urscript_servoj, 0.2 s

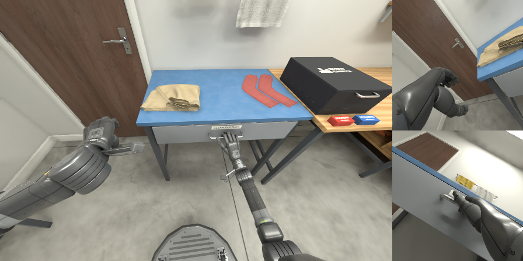R joints 11 8 -1 74 -17 36 25, 583 -212 27, 92 22 -31, 30 8 95, 0, tips 65 96 80, 23 80 105, 4 84 111, -13 78 105, -33 70 92. L joints 52 51 -49 144 4 -103 70, 470 232 252, 48 14 -87, -84 -23 -50, 62, tips 15 -8 124, 21 -86 126, 4 -86 125, -12 -86 122, -27 -88 109. Torso joints 192. Base. Head -6 40. Camera 151 -8 615, 66 -8 -75, -10 -99 2
servoj([0.1889, 0.1370, -0.0110, 1.2850, -0.2975, 0.6296, 0.4438]) # right
rq_move(255) # right
set_thumb([0.065, 0.096, 0.080]) # right
set_index([0.023, 0.080, 0.105]) # right
set_middle([0.004, 0.084, 0.111]) # right
set_ring([-0.013, 0.078, 0.105]) # right
set_little([-0.033, 0.070, 0.092]) # right
servoj([0.9090, 0.8864, -0.8520, 2.5082, 0.0723, -1.8006, 1.2252]) # left
rq_move(90) # left
set_thumb([0.015, -0.008, 0.124]) # left
set_index([0.021, -0.086, 0.126]) # left
set_middle([0.004, -0.086, 0.125]) # left
set_ring([-0.012, -0.086, 0.122]) # left
set_little([-0.027, -0.088, 0.109]) # left
set_torso([0.192])
set_base([0.000, 0.000, 0.0000])
set_head([-0.1055, 0.6967])

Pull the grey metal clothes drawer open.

servoj([0.1250, 0.1261, 0.0042, 1.3369, -0.2894, 0.6438, 0.4305]) # right
set_thumb([0.064, 0.097, 0.079]) # right
set_index([0.023, 0.081, 0.105]) # right
set_ring([-0.013, 0.079, 0.106]) # right
set_little([-0.032, 0.067, 0.091]) # right
servoj([0.9103, 0.8864, -0.8511, 2.5115, 0.0729, -1.8040, 1.2248]) # left
rq_move(89) # left
set_base([0.000, 0.000, -0.0006])
